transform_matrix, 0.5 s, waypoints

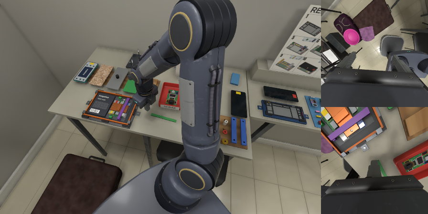R 403 -237 58, 0 0 -100, 24 -97 0, 0. L 276 406 365, 0 0 -100, 0 -100 0, 110. Base. Head -36 56. Camera 29 -42 674, 46 -33 -83, -59 -81 0
right matrix: 0.970 0.244 0.000 0.403 0.244 -0.970 0.003 -0.237 0.001 -0.003 -1.000 0.058; gripper: 0.000
left matrix: 1.000 0.000 -0.002 0.276 0.000 -1.000 -0.001 0.406 -0.002 0.001 -1.000 0.365; gripper: 0.110
base: 0.000 0.000 0.000
head: -0.631 0.970

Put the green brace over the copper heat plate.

right matrix: 0.863 0.505 -0.003 0.378 0.505 -0.863 0.001 -0.259 -0.002 -0.002 -1.000 0.052; gripper: 0.019
left matrix: 1.000 0.000 -0.001 0.276 0.000 -1.000 -0.001 0.406 -0.001 0.001 -1.000 0.365
